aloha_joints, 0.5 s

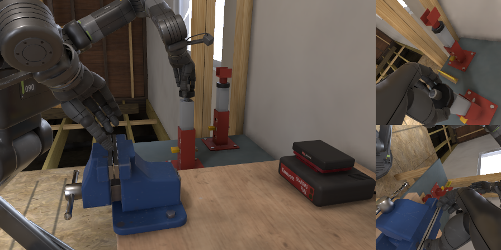R joints 99 81 -82 114 130 -72 -98, 389 -271 304, 46 21 -86, -47 88 -4, 68, tips 15 6 124, 21 88 125, 4 88 125, -13 89 122, -27 89 109. L joints 129 30 -124 105 -84 100 -33, 463 225 284, 2 -1 -100, -11 -99 1, 46, tips 15 -18 124, 22 -79 126, 4 -80 125, -12 -73 121, -27 -88 110. Torso joints 257. Base. Camera 613 -753 501, -14 94 -32, 99 15 2
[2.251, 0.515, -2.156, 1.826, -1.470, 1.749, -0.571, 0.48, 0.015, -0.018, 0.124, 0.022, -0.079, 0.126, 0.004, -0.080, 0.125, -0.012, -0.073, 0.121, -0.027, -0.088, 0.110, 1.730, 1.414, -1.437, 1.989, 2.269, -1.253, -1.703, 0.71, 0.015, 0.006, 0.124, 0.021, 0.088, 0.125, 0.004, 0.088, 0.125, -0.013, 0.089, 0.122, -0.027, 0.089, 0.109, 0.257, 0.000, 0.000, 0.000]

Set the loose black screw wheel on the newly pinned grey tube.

[2.247, 0.516, -2.155, 1.827, -1.473, 1.748, -0.568, 0.33, 0.017, -0.045, 0.117, 0.021, -0.062, 0.123, 0.004, -0.070, 0.123, -0.012, -0.073, 0.121, -0.027, -0.088, 0.110, 1.729, 1.415, -1.437, 1.989, 2.270, -1.253, -1.704, 0.71, 0.015, 0.005, 0.124, 0.021, 0.090, 0.125, 0.004, 0.088, 0.125, -0.013, 0.089, 0.122, -0.028, 0.091, 0.109, 0.257, 0.000, 0.000, 0.000]
